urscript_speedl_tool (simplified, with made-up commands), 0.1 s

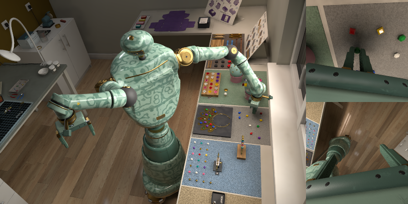R -452 812 695, 0 100 0, -90 0 -44, 110. L 477 1364 1243, 0 100 1, -50 1 -86, 14. Base. Camera 1397, -11 68 72, 99 16 0

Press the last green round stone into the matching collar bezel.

right: speedl(in_tool([0.000, 0.000, 0.000, 0.00, 0.00, 0.00]), a=5)
right: rq_move(0)
left: speedl(in_tool([-0.166, 0.125, -0.053, 0.00, 0.00, 0.00]), a=5)
left: rq_move(255)
set_base([0.000, 0.000, 0.00])
